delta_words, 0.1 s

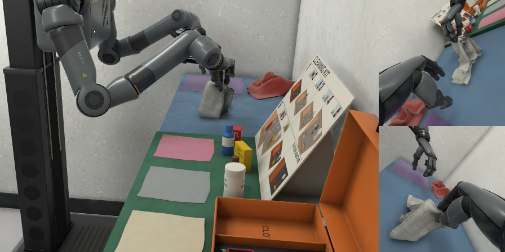R 122 415 1482, 18 92 34, 43 -39 81, 3, tips 16 31 124, 24 52 125, 6 51 125, -14 43 56. L 92 422 1710, 17 97 -20, -62 26 74, 54, tips 17 -11 123, 27 -82 125, 6 -82 125, -13 -40 67. Base. Camera 1336, 1 36 93, 100 -3 0

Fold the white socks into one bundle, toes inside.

R left 14 down 32 near 27 tipaway 4 tipright 2 close 3t505537483i499479490m500483489r500500501 L right 0 close 1t500500500i500500500m500500500r500500500 B500500500
